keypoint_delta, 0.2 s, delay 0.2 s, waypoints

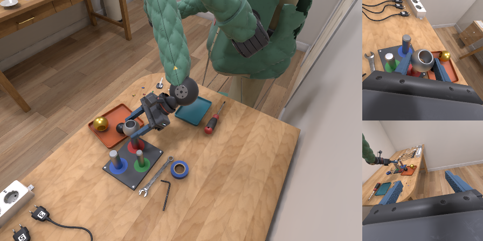R -215 421 1040, -38 24 -90, -92 4 40, 110. L -134 565 399, -78 57 -26, -39 -12 91, 55. Camera 694, 3 79 61, 100 -4 0

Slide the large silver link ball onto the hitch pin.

R500500501501500499501500499 L501510501503501490495498508
